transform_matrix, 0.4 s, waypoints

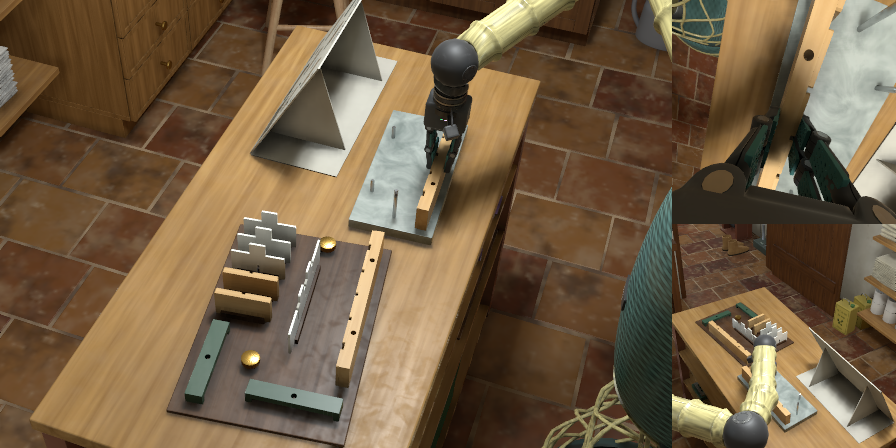R 581 -317 77, 1 -1 -100, 100 2 1, 23. Camera 345 1178 1415, 20 -67 -72, -95 -31 2
matrix: -0.016 1.000 0.012 0.581 1.000 0.016 -0.008 -0.317 -0.008 0.012 -1.000 0.077; gripper: 0.023

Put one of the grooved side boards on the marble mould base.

matrix: -0.016 1.000 0.012 0.581 1.000 0.016 -0.007 -0.318 -0.007 0.012 -1.000 0.073; gripper: 0.011
